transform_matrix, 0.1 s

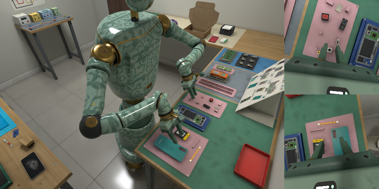R 472 -211 79, 50 2 -87, 4 -100 0, 50. L 396 143 38, 45 4 -89, 9 -100 0, 26. Base. Camera 629 -642 752, -48 57 -67, 79 61 -4
right matrix: 0.866 0.036 0.498 0.472 0.029 -0.999 0.020 -0.211 0.498 -0.003 -0.867 0.079; gripper: 0.050
left matrix: 0.886 0.091 0.455 0.396 0.083 -0.996 0.039 0.143 0.456 0.003 -0.890 0.038; gripper: 0.026
base: 0.000 0.000 0.000

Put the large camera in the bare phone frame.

right matrix: 0.867 0.036 0.498 0.471 0.030 -0.999 0.020 -0.211 0.498 -0.003 -0.867 0.079
left matrix: 0.887 0.095 0.451 0.394 0.085 -0.995 0.044 0.145 0.453 -0.001 -0.891 0.036
